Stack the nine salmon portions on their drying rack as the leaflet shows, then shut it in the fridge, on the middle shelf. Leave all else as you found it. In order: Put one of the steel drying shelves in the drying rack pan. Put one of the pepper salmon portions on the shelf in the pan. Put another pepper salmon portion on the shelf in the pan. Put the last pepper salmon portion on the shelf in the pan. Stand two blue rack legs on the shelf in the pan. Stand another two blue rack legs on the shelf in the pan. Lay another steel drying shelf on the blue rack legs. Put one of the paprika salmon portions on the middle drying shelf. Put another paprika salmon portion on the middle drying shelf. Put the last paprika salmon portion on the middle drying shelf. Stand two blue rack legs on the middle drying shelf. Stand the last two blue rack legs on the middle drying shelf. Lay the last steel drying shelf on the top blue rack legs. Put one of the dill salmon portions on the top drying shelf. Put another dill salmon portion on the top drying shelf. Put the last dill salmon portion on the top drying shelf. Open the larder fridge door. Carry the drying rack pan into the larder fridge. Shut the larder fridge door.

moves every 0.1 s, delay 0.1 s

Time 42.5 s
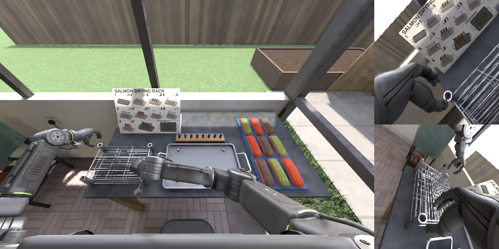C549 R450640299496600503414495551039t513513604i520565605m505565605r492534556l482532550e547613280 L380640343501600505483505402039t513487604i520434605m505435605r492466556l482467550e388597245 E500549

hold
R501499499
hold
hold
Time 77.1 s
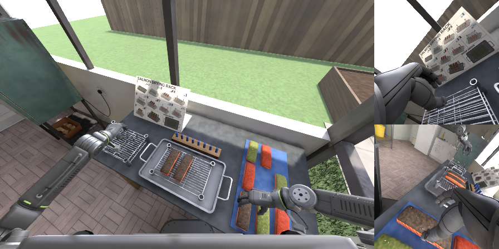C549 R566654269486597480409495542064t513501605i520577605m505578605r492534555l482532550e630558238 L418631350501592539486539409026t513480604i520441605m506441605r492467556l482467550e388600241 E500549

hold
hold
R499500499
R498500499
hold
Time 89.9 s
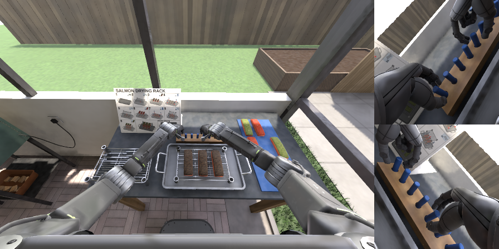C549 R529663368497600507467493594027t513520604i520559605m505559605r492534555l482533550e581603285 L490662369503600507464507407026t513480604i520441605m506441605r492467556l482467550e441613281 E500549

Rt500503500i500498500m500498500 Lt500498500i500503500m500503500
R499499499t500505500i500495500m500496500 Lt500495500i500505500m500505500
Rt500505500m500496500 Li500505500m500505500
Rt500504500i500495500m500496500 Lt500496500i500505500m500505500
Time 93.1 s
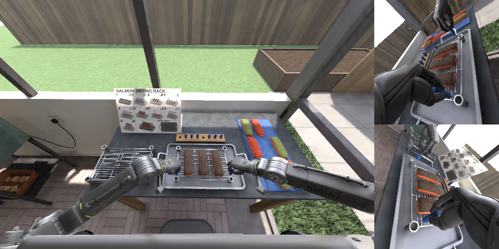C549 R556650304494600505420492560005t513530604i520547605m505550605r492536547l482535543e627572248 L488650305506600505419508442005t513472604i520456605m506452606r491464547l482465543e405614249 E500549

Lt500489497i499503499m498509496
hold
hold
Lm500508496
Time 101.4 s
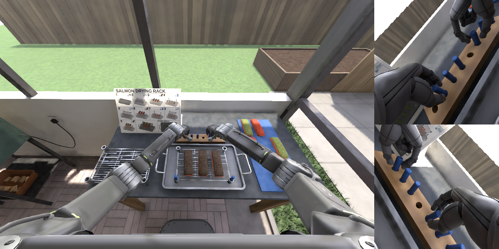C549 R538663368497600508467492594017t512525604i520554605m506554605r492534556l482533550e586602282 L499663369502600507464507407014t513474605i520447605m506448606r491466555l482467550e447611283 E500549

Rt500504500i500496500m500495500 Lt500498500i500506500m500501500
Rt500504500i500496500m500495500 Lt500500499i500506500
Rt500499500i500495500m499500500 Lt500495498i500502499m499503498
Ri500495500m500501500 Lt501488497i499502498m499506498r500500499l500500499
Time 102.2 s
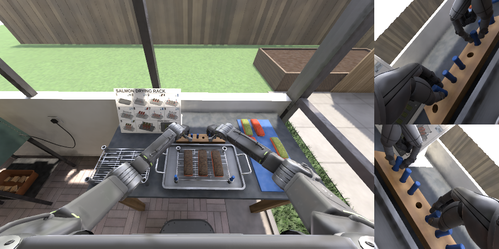C549 R538663368497600508467492594008t512528605i520548606m506549605r492534555l482533550e586602282 L499663369502600507464507407007t513470605i520451605m506451606r492466553l482467548e447611283 E500549

R501463498m499494498l501500498 L499463497i498506498r500500498
R507458490r500500498 L495458490500501500500
R515465481499498500500t501512496i499495498m500493497r499500498l500500498 L491465481500502500500t501487495i498507497m499508496r500500498l500500498
R525479469499497500500t501513495m500493496r499500498l500500498 L484479469499503500500t501485495i498508497m499509496r500500498
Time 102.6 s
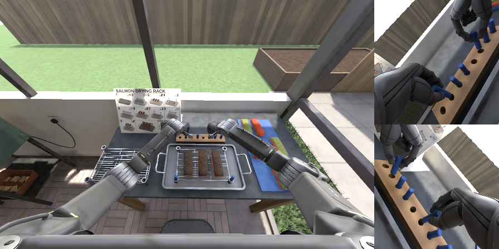C549 R539654367498600508467492594007t513529605i520548605m505549606r492534552l483533547e590600281 L499654368502600507464507407006t513471605i520452605m506451606r492466551l483466546e444611283 E500549

R533490460499495500500t501515494i499494497m500492496r500500498 L480490460499504500500r500500498l500500498
R538497455500495500500t501514495r500500498l500500498 L478497456499505500500t501484494r500499498
R537501456500495500500r500501498 L478501457500505500500l500499499
R530507464499496500500i498494498l500501498 L482508465e472506477
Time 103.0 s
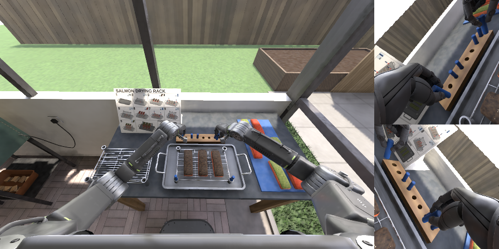C549 R549648356497600508463492593006t513530604i520547605m505549605r492534550l482533545e604596272 L493648356502600507460507408006t513471605i519452605m505452605r492466549l482466544e433615275 E500549

R520512475499497500500 L487513475499503499500
R511511487 L493512487
Rr500501499l500501499 Lt501485495i499508497r500499499
hold
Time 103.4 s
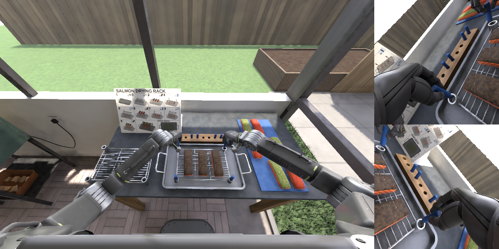C549 R558651346497600507460492591006t513530604i520548605m505549605r492535548l482534543e612592264 L488651347503600507457508410006t513470604i519452605m505452606r492465548l482465543e425617269 E500549

hold
R499499498
hold
hold
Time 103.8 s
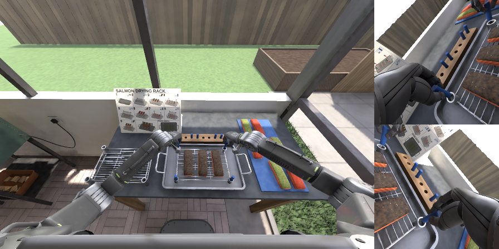C549 R558652346497600507459492591006t513530604i520548605m505549605r492535547l482535542e612592263 L488652347503600506457507410006t513470605i520452605m505452606r492464547l482465543e425617268 E500549

R499499498 L499499498
L500499498
R499498498
L500499498
hold
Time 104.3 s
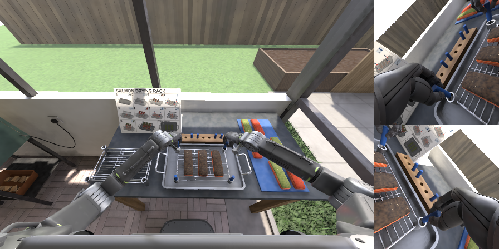C549 R558652345497600507459492591006t513530604i520548605m505549605r492535547l482535542e612592263 L488652347503600506457507410006t513470605i520452605m505452606r492464547l482465543e425617268 E500549

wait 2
R500501499 L498500499
R500503499 L497502500
R501505499 L497504500
R500505500t500513495i499494498m499491496r500501499e499499503 L498506500
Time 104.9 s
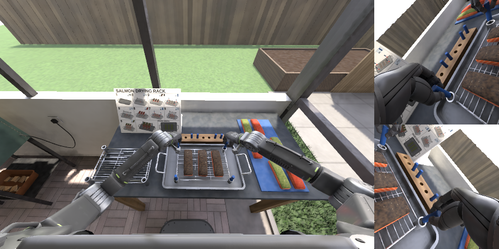C549 R558652345497600507459493591006t513530604i520548605m505549605r492535547l482535542e612592263 L488652346503600506457507410006t513470605i520452605m505452606r492464547l482465543e425617268 E500549

R500506499 L499506499
R500506499 L499506499
R499506499 L499506499
R499506499 L499506499
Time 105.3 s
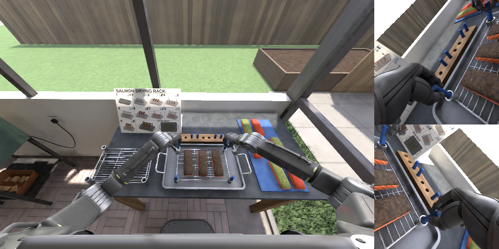C549 R558655346497600507459493591006t513530604i520548605m505549605r492536547l482535542e612592263 L487655347503600506457507410006t513470605i520452605m505452606r492464547l482465543e425617267 E500549

R499506499 L499506499
R499506499 L499506499
R499506499 L499506499
R499506499t499514495 L499506499
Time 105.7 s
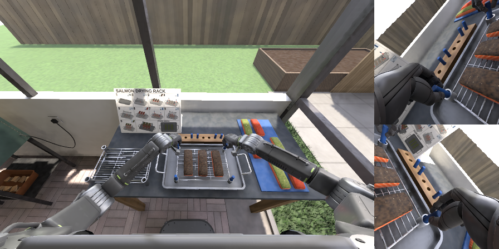C549 R558657346497600507459492591006t513530604i520547605m504549605r492536547l482535542e611593263 L487657347503600506457507410006t513470605i520452605m505452606r492464547l482465543e425618267 E500549

R500505499 L499505498
hold
hold
R500499500 L500500500
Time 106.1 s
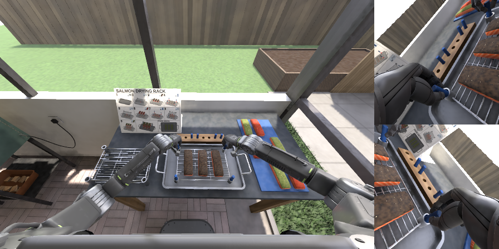C549 R558658346497600507459492591006t512530604i520547605m504549605r492536547l482535542e611594264 L487658347503600507457507410006t513470605i520452605m505452606r492464547l482465543e426618267 E500549

hold
hold
R499500499
Lt500485495i498508497
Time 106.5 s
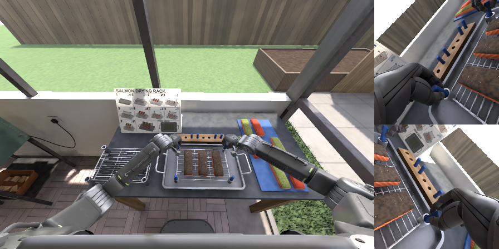C549 R558658346497600507459492591006t512530604i520547605m504549605r492536547l482535542e611594264 L487658347503600506457507410006t513470605i520452605m505452605r492464547l482465543e426618267 E500549

hold
R500500499t499507498i499497499m500495498 L499500499t500491497i499505498m500504498
Rt500501500i500499500m500499500 Lt500499500i500501500m500501500
Rt500499500i500501500m500501500 Lt500501500i500499500m500499500
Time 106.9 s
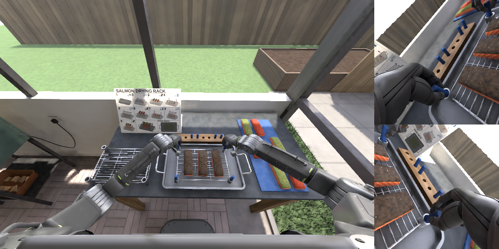C549 R558658346497600507459492591006t512529604i520547605m504549605r492536547l482535542e611594264 L487658347503600506457507410006t513471605i520452605m505452606r492464547l482465543e426618267 E500549

Rt500499500i500502500m500502500 Lt500501500i500498500m500499500
Rt500498500i500502500m500502500 L499500499t500502500i500498500m500498500
Rt500498500i500503500m500503500 Lt500502500i500497500m500497500
Rt500497500i500503500m500503500 Lt500503500i500497500m500497500
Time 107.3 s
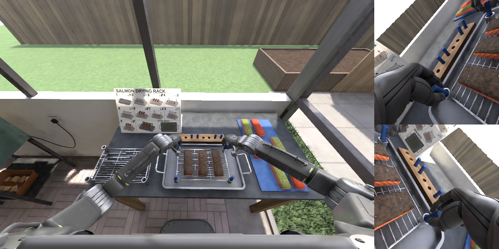C549 R558658346497600507459493591010t512527604i520550605m504551605r492536547l482535542e611594264 L487658347503600506457507410010t513473605i520450605m505450606r492464547l482465543e426618267 E500549

Rt500498500i500503500r500500501l500500501 Lt500501500i500498500m500497500r500500501l500500501
Rr500497503l500499502 Lr500501503l501502502
Ri500502500m501501500r500499504l500498505 Lr500503504l500501504
R498492498t500496500i500505500m501504500r500499503l500499503 L498492499t500504500i500496500m500497500r500501505l500501503
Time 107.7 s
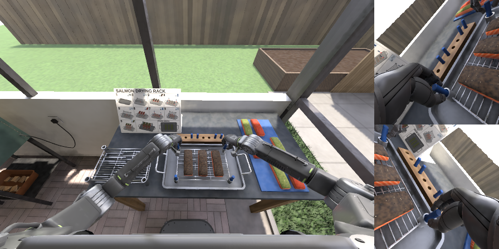C549 R558658346497600507459492591016t512525604i520553605m504554605r492535548l482535543e611594263 L487658347503600506457507410015t513475605i520447605m505446606r492465549l482466544e425618267 E500549

R496476498500499500500t500495500i500505500m501505500r500500505 L496476499t500506500i500494500m500495500
R487467494500498500500i500504500m500504500l501500501 L486466499500498500500t500503500i500497500m500497500r500499503l500500501
R470472488500495500500t500492500i500507500m500507500r500500504 L470471498500497500500t500506500i500494500m500494500r500500502l500500501
R453483482500492500500t501493500i500507500m500507500l500500501 L453482498500495500500t500508500i500492500m500492500l500500501
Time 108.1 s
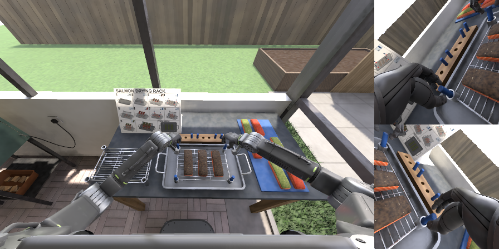C549 R557652345497600507459492591025t512521604i520558605m505558605r492534554l482533547e612592263 L485652347503600506457507410024t512479605i520442605m505442606r492466553l482467547e423617267 E500549

R442491479499490500500l500500501 L441492498500494500500r500500501l500500501
R437496478499489500500t500497500l500500501 L435496498499493501500l501500502
R435497477499489500500i500501500l500500501 L433498498499493501500
R436498476500489500500l500500501 L434498497499493501500l500500501
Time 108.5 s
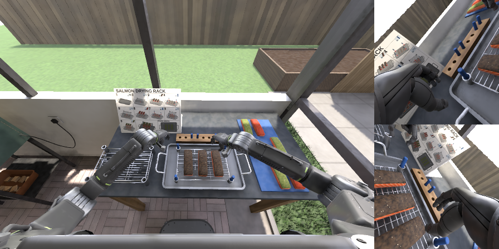C549 R539648339496600506449493586038t513514604i520565605m505565605r492534556l482533548e608596267 L467648346503600506464507407039t512486605i520435605m505435606r492466555l482467549e412613263 E500549

R436498476500489500500l500500501 L434498498500493500500
R436498476500489500500l501500502e465517518 L434498498500493500500
R436497476499489500500 L434498498500493500500
R436497475499489500500l500500501 L434498498499493501500
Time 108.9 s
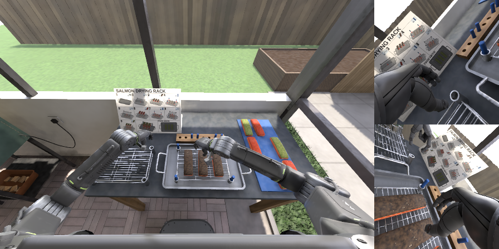C549 R516648331496600505438494578039t512513604i520565605m506565605r492534556l482533549e597603272 L444647346502600506472506404040t512487605i520434605m505434606r492466555l482467550e399607256 E500549

R437498475500489500500 L436499498499494501500
R438499473500490500500 L438499497500495501500
R439500471500490500500 L440499497500496500500
R440501469500491500500 L442500497
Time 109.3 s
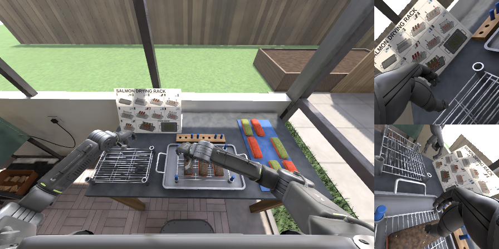C549 R494647322496600504428494570039t512513604i520565605m506565605r492534556l482533550e582609277 L421647346501600505479505402040t512487605i520434605m505434606r492466555l482467550e390599250 E500549

R441501468500491500500 L444501498
R442502467500491501500e453508504 L446502498
R442501466500491501500e453506503 L447502498
R442501466500491501500 L447501498
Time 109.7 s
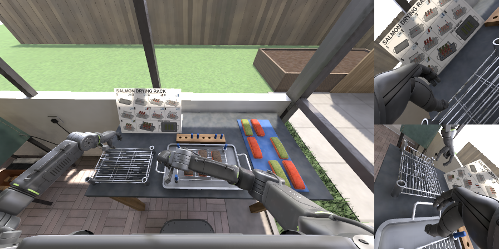C549 R472648312496600503421495561039t512513604i520565605m506565605r492534556l482533550e566613279 L401648345502600505480505402040t512487605i520434605m505434606r492466555l482467550e384591248 E500549

R443501465500491500500 L447501498
R452501470500493500500 L456501498
R471500481 L473500498
R489500492500498501500
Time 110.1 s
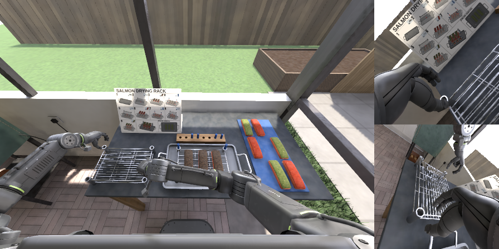C549 R452649301496600503415495553039t512513604i520565605m506565605r492534556l482533550e549615278 L383649345502600505481505402040t512487605i520434605m505434606r492466555l482467550e383588248 E500549

R499499498
hold
hold
hold
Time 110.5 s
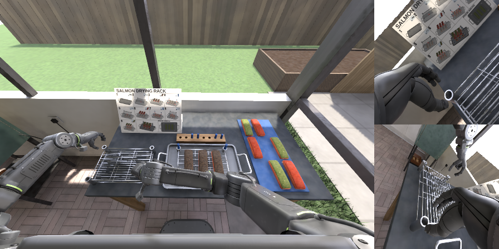C549 R449649299495600502414495551039t512513604i520565605m506565605r492534556l482533550e546615278 L380649345501600505481505402040t512487605i520434605m505434606r492466555l482467550e382588249 E500549

hold
R502500499
hold
hold
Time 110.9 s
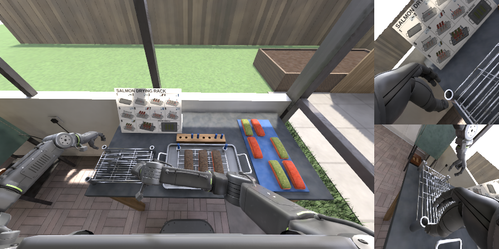C549 R449649299495600502414495551039t512513604i520565605m506565605r492534556l482533550e546615278 L380649345501600505481505402040t512487605i520434605m505434606r492466555l482467550e383588249 E500549

hold
hold
R501509499 L502509499
R502519499 L503519499
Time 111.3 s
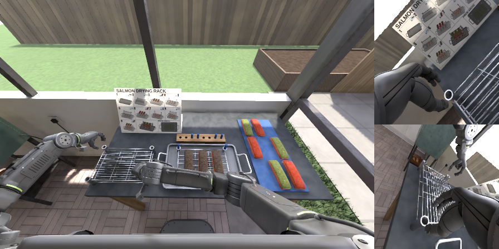C549 R449649299495600502414495551039t512513604i520565605m506565605r492534556l482533550e546615278 L380649345501600505481505402040t512487605i520434605m505434606r492466555l482467550e383588249 E500549

R502526500501501500500 L504526500
R502526500 L503526500501499501500
R501518499 L503518499
hold
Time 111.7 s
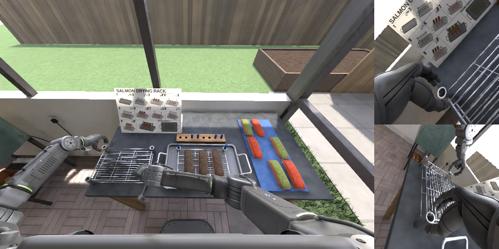C549 R450657299495600503415495552039t512513604i520565605m506565605r492534556l482533550e546616275 L380657345501600505481505402040t512487605i520434605m505434606r492466555l482467550e386592250 E500549

R501502498
Rt500503500i500498500m500497500 Lt500496500i500503500m500504500
Rt500509500i500492500m500491500 Lt500491500i500509500m500509500
Rt500512500i500488500m500488500 Lt500487500i500512500m500513500
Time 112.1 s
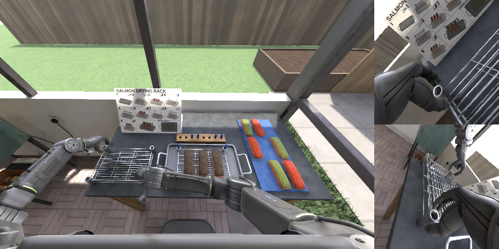C549 R450659299495600503415494552039t512514605i520565605m505565605r492534556l482533550e546617275 L381659345501600506481506402039t512486605i520435605m505435606r492466555l482467550e386594250 E500549

Rt500512500i500488500m500487500 Lt500487500i500513500m500513500
Rt500510500i500490500m500494500 Lt500497499i499502500m500502499
Rt500501499i499499499m500498498 Lt501494497i499500499m500502497r500500499
Rt501507497i499498498m499496497r500500498l500500499 Lt501488495i499502498m500505496r500500497l501500498
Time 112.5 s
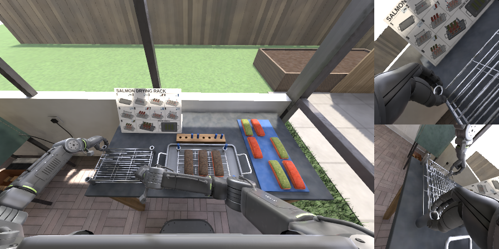C549 R450659299495600503415494552018t512523605i521554606m506554607r492534556l482533550e546617275 L381659345501600506481506402019t512478606i521446606m505445607r492466555l482467550e386594250 E500549

Rt502513495i498495497m499493496l501500498 Lt501486496i499505498m500507497
R501496499r500500497 L501495499i499506498
R501481499i499493499m500493498l501500498 L501480499t501487496i499507498m500508497r500500498l500500498
R502464499t501512497r500500498l500500498e500492512 L502464499r500500498
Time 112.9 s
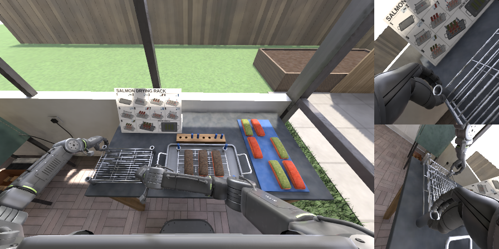C549 R450659299495600503415494552018t513524604i520555605m505554605r492534554l482533549e547617275 L381659345501600506481506402018t512476604i520445605m505444605r492466553l483467548e386593250 E500549

R506456499r500500498l500500498e503490515 L506455499r500500498l500500498
R513457499t501513496r500500498l500500498 L513456499
R527468500t501514496i499493498m500493497r500500498 L528467499r500500498l500499498
R542480500r500500498l500500498 L542478500
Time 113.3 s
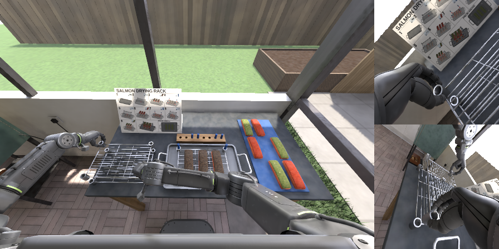C549 R452646299495600503415494552017t512524604i520554606m505554605r492534551l482533546e548614279 L382646345500600506481506402018t512476604i520446605m506445605r492466550l482467546e382587248 E500549

R554490501r500500498 L554489500
R561496501 L561495500r499499498l500499498
R564499501 L565498500
R565500501r499501499l500501499 L565498500
